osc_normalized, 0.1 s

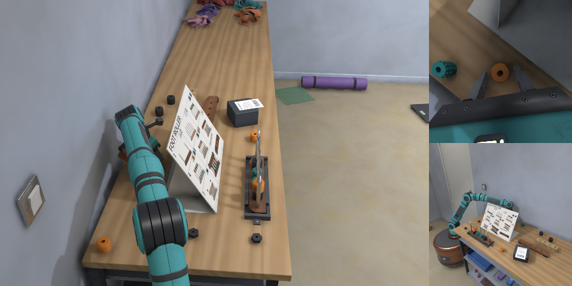R 602 -767 884, -15 -38 -91, -93 37 0, 56. Base. Camera -80 284 1824, 31 -75 -58, -92 -38 0

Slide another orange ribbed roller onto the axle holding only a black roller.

[0.000, 0.000, 0.000, 0.000, 0.000, 0.000, 0.71, 0.000, 0.000, 0.000]
